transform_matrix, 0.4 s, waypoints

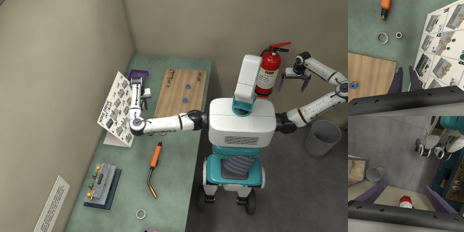R 381 -337 218, 0 0 -100, 0 100 0, 128. L 275 593 119, 0 0 -100, -26 97 1, 21. Base. Camera -809 187 1600, 57 11 -82, 9 -99 -7
right matrix: -1.000 0.000 0.000 0.381 0.000 1.000 0.000 -0.337 0.000 0.000 -1.000 0.218; gripper: 0.128
left matrix: -0.965 -0.261 -0.005 0.275 -0.261 0.965 0.005 0.593 0.003 0.006 -1.000 0.119; gripper: 0.021
base: 0.000 0.000 0.000

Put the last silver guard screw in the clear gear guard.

left matrix: -0.900 -0.435 0.008 0.414 -0.435 0.901 0.006 0.540 -0.010 0.002 -1.000 0.107
